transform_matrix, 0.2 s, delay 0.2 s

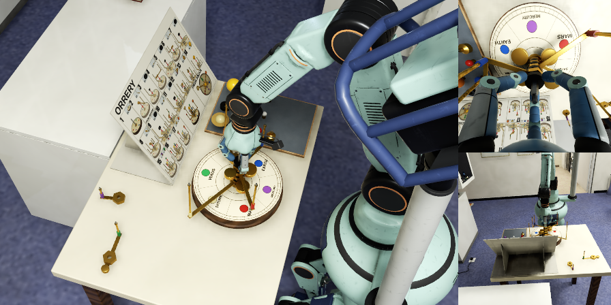R 335 -40 141, 0 -1 -100, 49 87 0, 29, tips 0 -23 145, 20 11 145, -20 11 145. Base. Camera 113 698 1265, 19 -54 -82, -92 -38 4
matrix: -0.874 0.486 0.003 0.335 0.486 0.874 -0.005 -0.040 -0.005 -0.003 -1.000 0.141; gripper: 0.029; thumb: 0.000 -0.023 0.145; index: 0.020 0.011 0.145; middle: -0.020 0.011 0.145
base: 0.000 0.000 0.000

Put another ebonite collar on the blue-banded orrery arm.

matrix: -0.874 0.486 0.005 0.335 0.486 0.874 -0.006 -0.041 -0.007 -0.003 -1.000 0.138; gripper: 0.034; thumb: 0.000 -0.025 0.146; index: 0.022 0.012 0.145; middle: -0.022 0.012 0.145
